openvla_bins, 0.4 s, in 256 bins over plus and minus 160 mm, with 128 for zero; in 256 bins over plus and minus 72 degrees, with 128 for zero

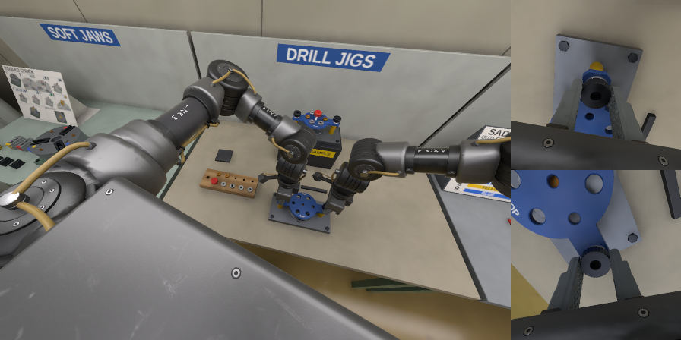R 275 142 649, 1 58 81, 45 -73 52, 31. L 107 109 671, 0 59 81, 28 -77 57, 31. Base. Head 28 54. Camera 711, 0 -59 -81

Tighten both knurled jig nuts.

128 128 128 128 171 187 0 128 128 128 128 174 191 0 128 128 128 128 128
